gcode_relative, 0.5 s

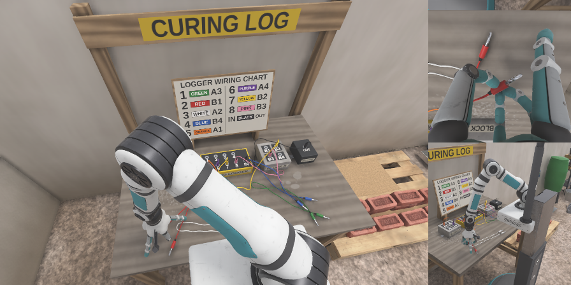R 325 345 71, 1 0 -100, 81 59 1, 11, tips 0 -15 131, 96 -31 142, 7 11 131, -7 11 131, -100 -33 139. Base. Camera 17 176 976, 64 -12 -76, -18 -98 0

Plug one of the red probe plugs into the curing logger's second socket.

G91 G1 X29.2 Y-4.7 Z42.9 A-4.7 B4.7 C-38.5 S0.0
M100 (little) 6.0 2.3 3.8
